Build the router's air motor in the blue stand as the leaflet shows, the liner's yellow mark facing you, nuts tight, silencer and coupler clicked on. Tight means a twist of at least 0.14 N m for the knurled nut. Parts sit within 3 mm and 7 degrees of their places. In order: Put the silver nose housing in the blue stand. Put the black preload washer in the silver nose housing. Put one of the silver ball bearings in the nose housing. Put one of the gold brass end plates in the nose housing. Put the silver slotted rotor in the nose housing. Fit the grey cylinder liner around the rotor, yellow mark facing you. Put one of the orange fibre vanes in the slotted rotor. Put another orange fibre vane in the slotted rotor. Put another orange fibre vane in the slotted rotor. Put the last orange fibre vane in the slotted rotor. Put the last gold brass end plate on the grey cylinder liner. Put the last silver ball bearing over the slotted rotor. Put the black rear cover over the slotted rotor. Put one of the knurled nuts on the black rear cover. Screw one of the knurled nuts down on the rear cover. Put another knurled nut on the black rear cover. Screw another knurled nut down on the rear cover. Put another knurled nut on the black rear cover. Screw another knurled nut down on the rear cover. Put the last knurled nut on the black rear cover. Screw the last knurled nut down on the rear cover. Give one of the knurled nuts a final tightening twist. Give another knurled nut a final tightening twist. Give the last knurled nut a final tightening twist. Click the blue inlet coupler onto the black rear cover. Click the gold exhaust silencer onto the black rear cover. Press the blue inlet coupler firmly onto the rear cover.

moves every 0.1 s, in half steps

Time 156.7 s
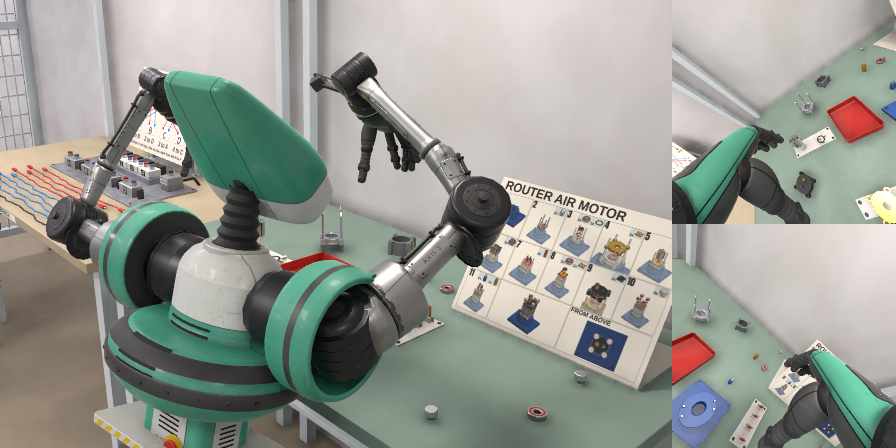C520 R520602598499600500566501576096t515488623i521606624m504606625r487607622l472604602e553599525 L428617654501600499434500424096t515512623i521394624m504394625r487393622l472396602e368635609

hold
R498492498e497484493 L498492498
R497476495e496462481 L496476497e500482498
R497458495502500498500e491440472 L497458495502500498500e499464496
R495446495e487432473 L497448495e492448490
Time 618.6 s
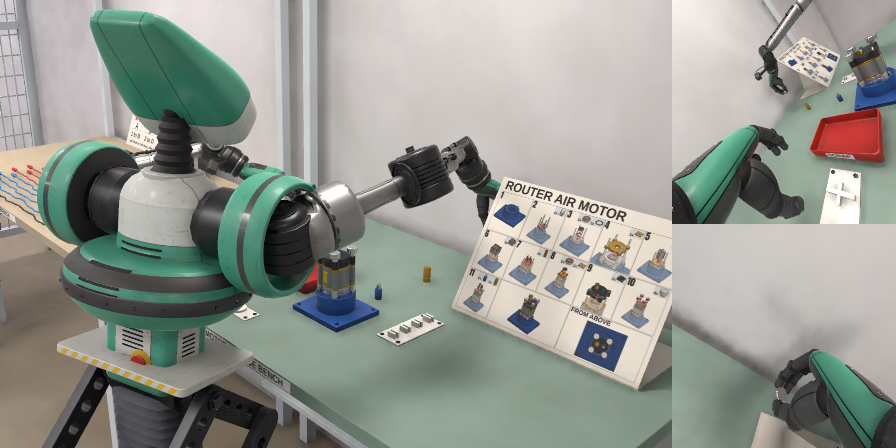C520 R590651654510598484585500553013t515532624i524561625m506561625r490542557l478541551e536597568 L466653681534594496407535512068t515495625i524412625m506412625r490460566l478461560e355622646

R492386486e499444484
R488384479e498440477
R485384473
R479390463
R472396454
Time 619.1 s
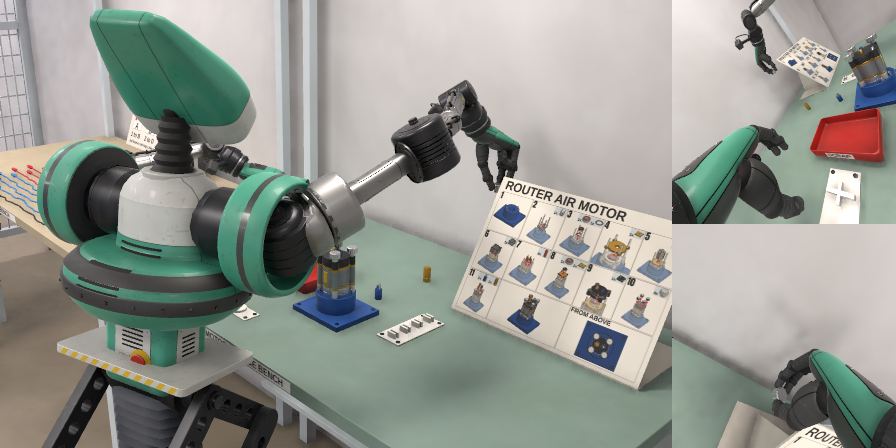C520 R586620646511598484585499553013t515532624i524561625m506561625r490542556l478541551e537582560 L466653681534594496407535512068t515495625i524412625m506412625r490460566l478461560e355622646

R463410438e511450433
R456426424e514456419
R448460411e521474404
R445498404e528498397
R448540409e527514403
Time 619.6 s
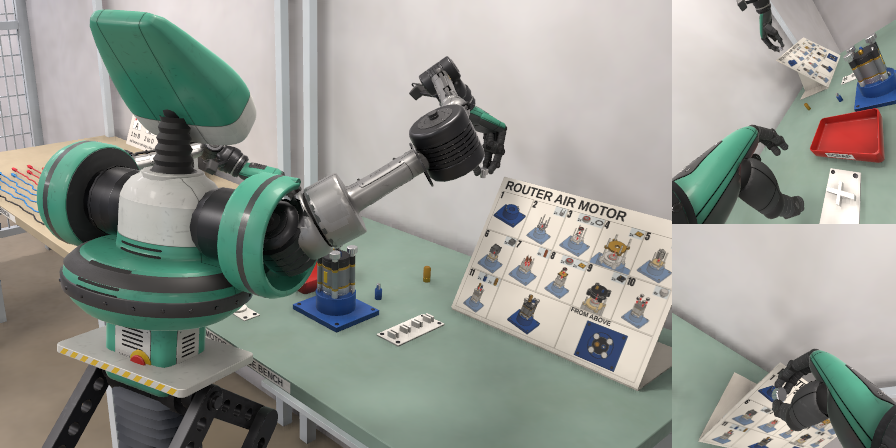C520 R573609624511598484585499553013t515532624i524561625m506561625r490542556l478541551e542574536 L466652681534594496407535512068t515495625i524412625m506412625r490460566l478461560e355622646

R454570422e528538420
R463592438e528556438
R471604450
R477608463
R483606472
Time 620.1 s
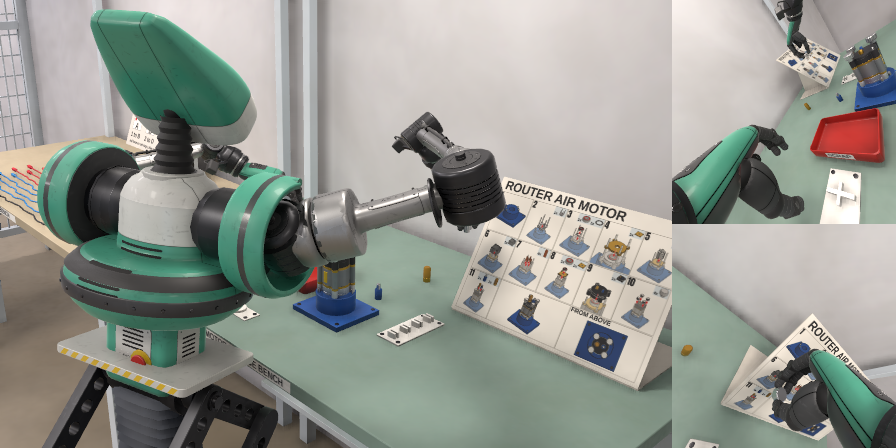C520 R565632610511598484585499553013t515532624i524561625m506561625r490542556l478541551e548586519 L466653681534594496407535512068t515495625i524412625m506412625r490460566l478461560e355622646

R489594482
R492580490500500502500
R495566495
R498550498
R500526498
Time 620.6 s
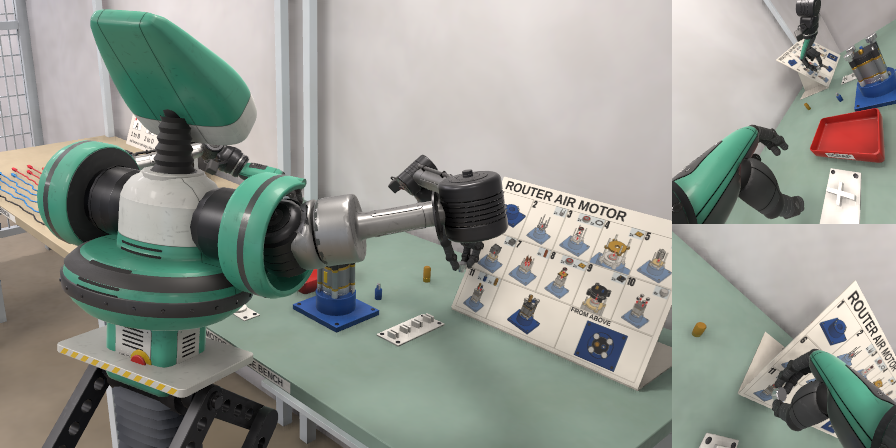C520 R564654607510598483585501552013t515532624i524561625m506561625r490542556l478541551e550593518 L466653681534594496407535512068t515495625i524412625m506412625r490460566l478461560e355622646

hold
R498500500
hold
B499500501
Rt503515495m499493497r500501499 B491503501
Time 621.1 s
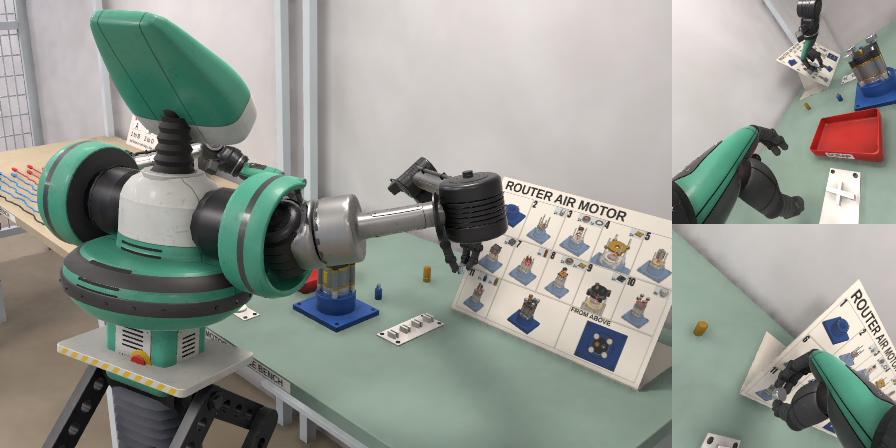C520 R563654607510598483585501553013t515532624i524561625m506561625r490542556l478541551e550594518 L466653680534594496407534512068t515495625i524412625m506412625r490460566l478461560e355622646

B477507500
B463511499
B454513499
B452514500
B457513500
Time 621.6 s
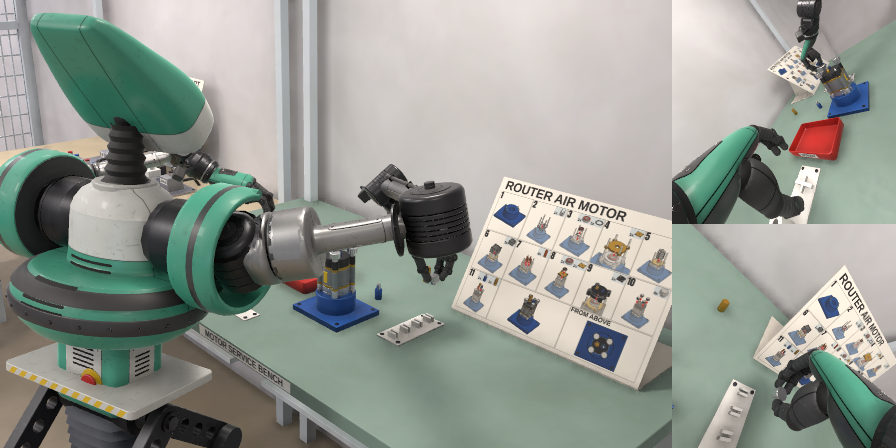C520 R546653591510598484585500553013t515532624i524561625m506560625r490543556l478541551e535594504 L448652664535594496407535512068t515495625i524412625m506412625r490460566l478461560e340622632

B468510500
B484505500
hold
hold
hold
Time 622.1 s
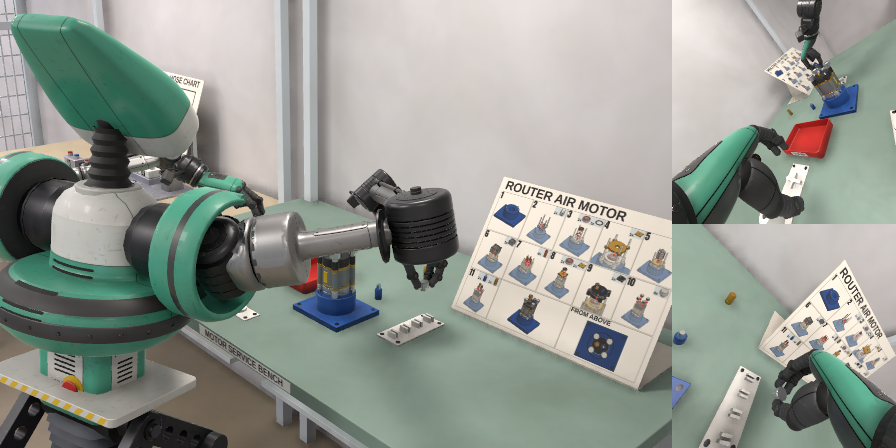C520 R542654588510598483585501552013t515532624i524561625m506560625r490543556l478541551e529594497 L445653661534594496407534512068t515495625i524412625m506412625r490460566l478461560e334622626

hold
hold
hold
hold
R497478504500498500500 L519488498500502500500
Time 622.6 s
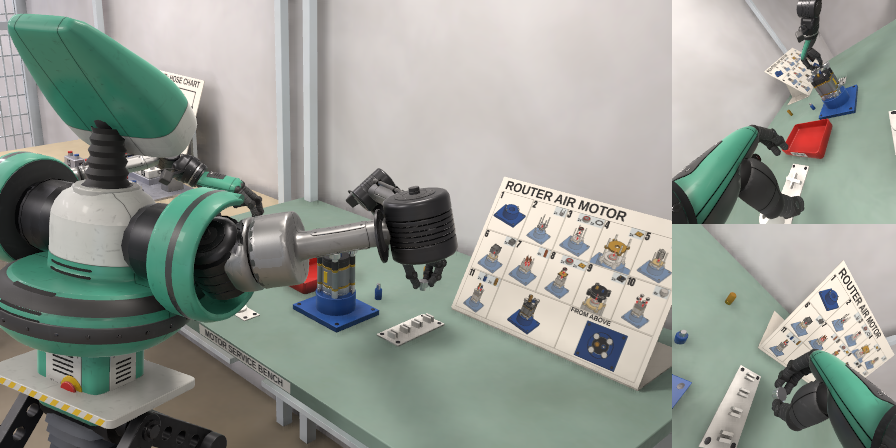C520 R542653587510598483585501553013t515532624i524561625m506560625r490543556l478541551e528594497 L445653660534594496407534512068t515495625i524412625m506412625r490460566l478461560e333622626

R487454506500494500500e500502500 L539474489500506500500
R462440515500488500500 L565472482500510500500
R438442527500480500500t501514496 L588480476500514500500
R413446538500472500500 L607490474500518500500
R398456545500468500500e492466541 L615496473500520500500e615494516
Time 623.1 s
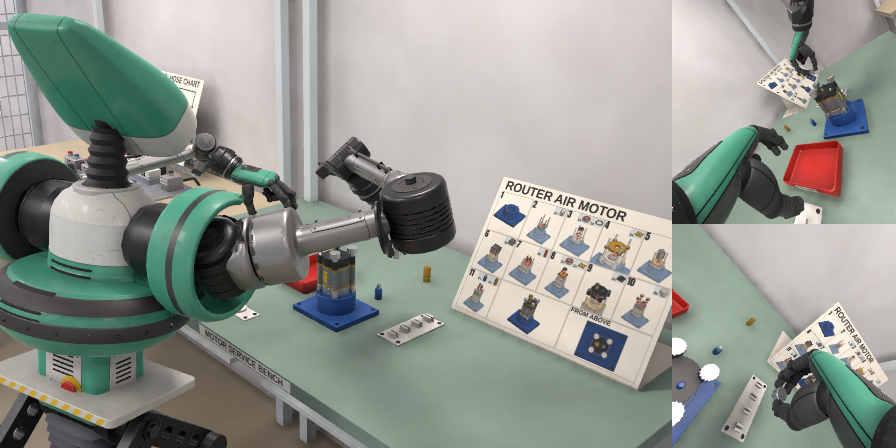C520 R525638594513598486574500567013t515532624i524561625m506560625r490543556l478541551e528590501 L467647654533594491409534524068t515495625i524412625m506412625r490460566l478461560e352623631

R391466546500466502500e489464549 L612502471500520500500
R391474546500464502500e486466552 L601506473500518500500
R396484545500468502500e485470554 L584512476500514500500
R405494541502474500500e483476556 L569516483502508498500
R420506535502480500500e484484552 L547518489502506498500
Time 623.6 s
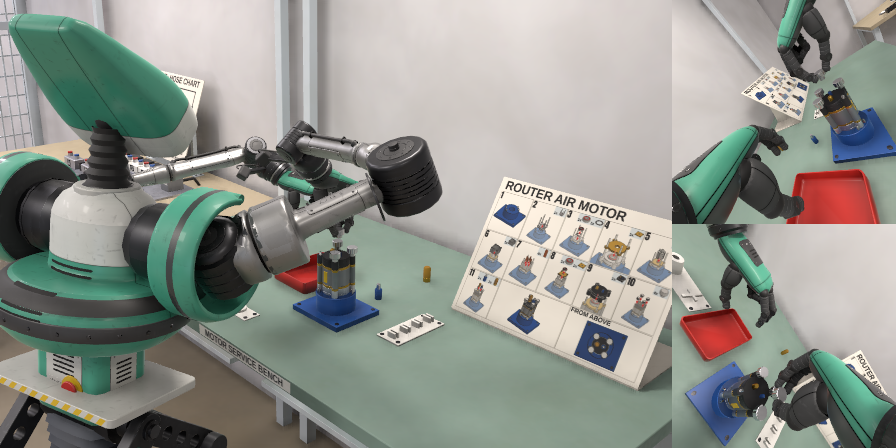C520 R498634606517598490552500586013t514532624i524561625m506560625r490543556l478541551e524581516 L491650648531594487413534536068t515495625i524412625m506412625r490460566l478461560e380621630

R438518527500486502500e488492542 L528520493
R467526514500492502500 L513512496
R489530504
R498520500
R500506498
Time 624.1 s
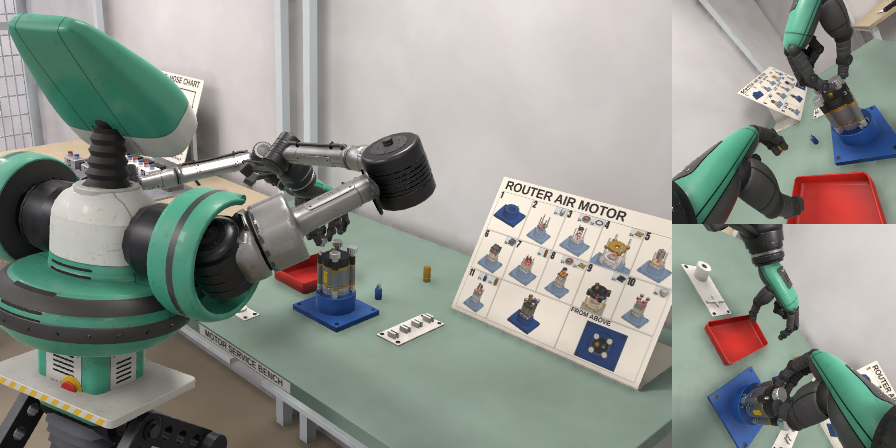C520 R491640609517598490548501588013t514532624i524561625m506560625r490543556l478541551e522581523 L494653647531594487414534537068t515495625i524412625m506412625r490460566l478461560e384622628

hold
hold
hold
L500500500
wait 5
R500500498
hold
hold
hold
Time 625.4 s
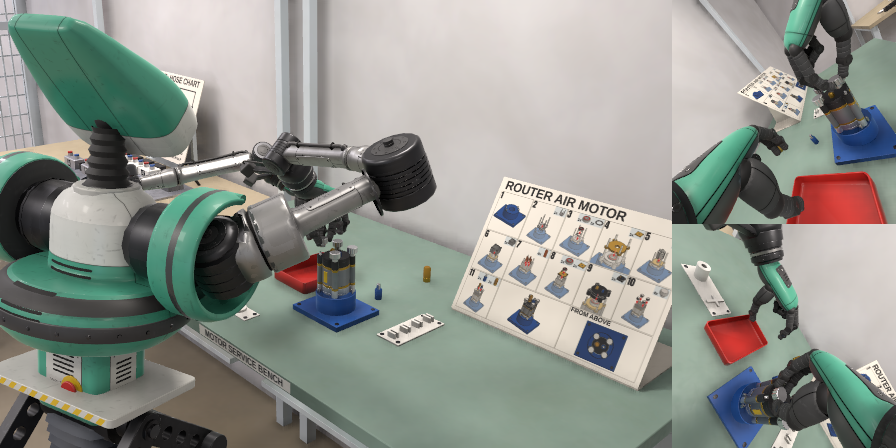C520 R491640609517598490548500588013t514532624i524561625m506560625r490543556l478541551e523582523 L493653647531594487414534537068t515495625i524412625m506412625r490460566l478461560e384622628

R494506497502500500500m500494498
R491512496
R493508497502500500500
hold
hold
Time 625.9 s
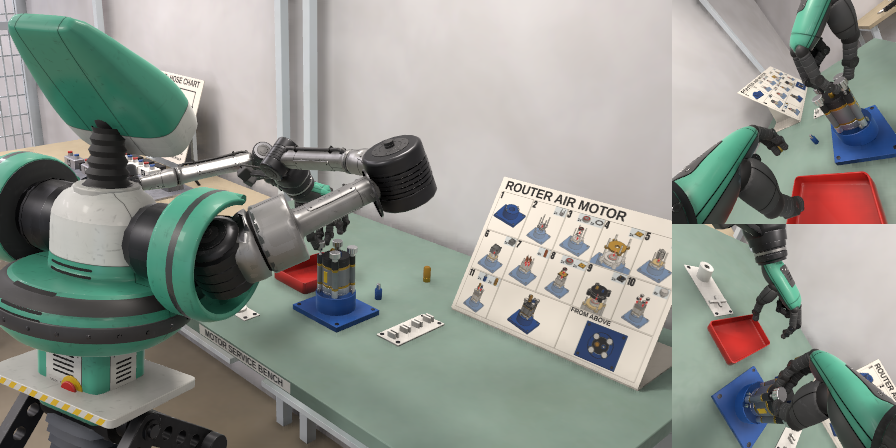C520 R490642608516598492548499588013t514532624i524561625m506561625r490543556l478541551e523582523 L493653647531594487414534537068t515495625i524412625m506412625r490460566l478461560e384622628

hold
hold
R500500500
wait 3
R500500500
R500502502500500502500
R500504502
R500506500
R500506498
